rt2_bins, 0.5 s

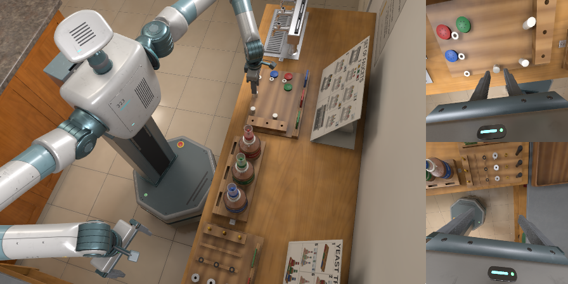R 427 -429 383, 0 0 -100, 0 -100 0, 128. L 362 462 87, 0 0 -100, 26 -97 0, 39. Base. Camera 819 -334 1345, -34 31 -89, 84 52 -14

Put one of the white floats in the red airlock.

0 128 128 128 128 128 128 0 128 129 125 128 128 128 178 128 128 128
